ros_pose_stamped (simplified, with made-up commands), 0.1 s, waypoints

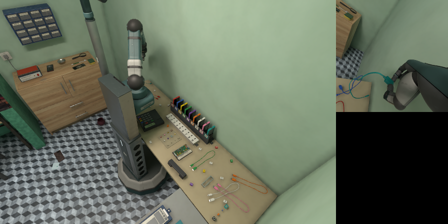R 451 437 350, 4 -3 -100, 63 78 0, 3, tips 19 35 105, 18 60 107, 6 45 62. Base. Camera -452 -838 1249, 48 49 -73, 73 -69 1
pose: {position: {x: 0.4510, y: 0.4365, z: 0.3500}, orientation: {x: 0.334, y: 0.942, z: -0.007, w: 0.026}}
gripper: {position: 0.0027}
thumb: {thumb_x: 0.0194, thumb_y: 0.0350, thumb_z: 0.1054}
index: {index_x: 0.0181, index_y: 0.0602, index_z: 0.1074}
middle: {middle_x: 0.0061, middle_y: 0.0452, middle_z: 0.0624}
base: {forward: 0.0000, left: 0.0000, turn_left: 0.000}

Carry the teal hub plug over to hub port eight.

pose: {position: {x: 0.4489, y: 0.4312, z: 0.3881}, orientation: {x: 0.328, y: 0.944, z: -0.010, w: 0.027}}
gripper: {position: 0.0000}
thumb: {thumb_x: 0.0190, thumb_y: 0.0480, thumb_z: 0.0995}
index: {index_x: 0.0211, index_y: 0.0445, index_z: 0.0974}
middle: {middle_x: 0.0061, middle_y: 0.0453, middle_z: 0.0632}
base: {forward: 0.0000, left: 0.0000, turn_left: 0.001}
